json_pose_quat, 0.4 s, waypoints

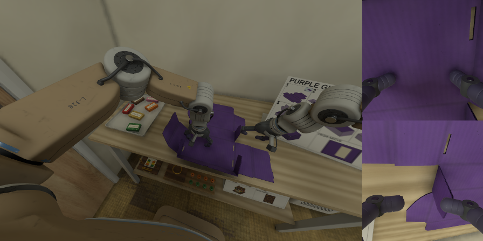R 531 -160 75, 37 23 -90, -9 97 22, 39, tips 0 -28 130, 0 28 131. L 461 64 15, 17 -2 -98, 10 99 0, 65, tips 0 41 142, 0 -41 142. Base. Head 19 45. Camera 102 26 520, 67 23 -71, 33 -94 0
{"right": {"position": [0.531, -0.160, 0.075], "rotation": [0.191, -0.023, 0.974, 0.116], "gripper": 0.039, "thumb": [0.000, -0.028, 0.130], "index": [0.000, 0.028, 0.131]}, "left": {"position": [0.461, 0.064, 0.015], "rotation": [0.087, 0.052, 0.995, -0.004], "gripper": 0.065, "thumb": [0.000, 0.041, 0.142], "index": [0.000, -0.041, 0.142]}, "base": [0.000, 0.000, 0.000], "head": [0.338, 0.786]}

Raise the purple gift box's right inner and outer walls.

{"right": {"position": [0.472, -0.239, 0.058], "rotation": [0.059, -0.004, 0.994, 0.093], "thumb": [0.000, -0.029, 0.130], "index": [0.000, 0.028, 0.130]}, "left": {"position": [0.461, 0.064, 0.004], "rotation": [0.086, 0.054, 0.995, -0.004], "gripper": 0.079, "thumb": [0.000, 0.044, 0.143], "index": [0.000, -0.053, 0.144]}, "head": [0.336, 0.786]}
